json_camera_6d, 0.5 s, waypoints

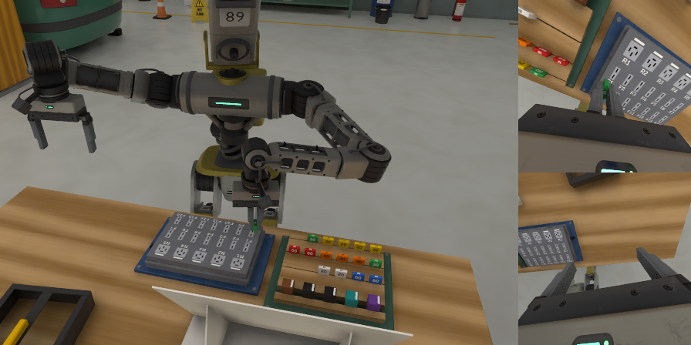R -448 -65 956, -1 84 55, -99 -8 9, 110. L -10 132 1040, -1 83 55, -100 1 -4, 8. Base. Camera 790, 1 -84 -55
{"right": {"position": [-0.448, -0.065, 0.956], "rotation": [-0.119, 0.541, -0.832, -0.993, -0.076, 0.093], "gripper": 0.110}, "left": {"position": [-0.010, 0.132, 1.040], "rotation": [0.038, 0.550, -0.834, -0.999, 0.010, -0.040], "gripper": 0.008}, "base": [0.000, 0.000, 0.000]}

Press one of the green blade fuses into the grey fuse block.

{"right": {"position": [-0.448, -0.065, 0.956], "rotation": [-0.119, 0.542, -0.832, -0.993, -0.076, 0.093], "gripper": 0.110}, "left": {"position": [-0.034, 0.166, 1.049], "rotation": [-0.226, 0.529, -0.818, -0.974, -0.139, 0.180], "gripper": 0.000}, "base": [0.000, 0.000, 0.000]}
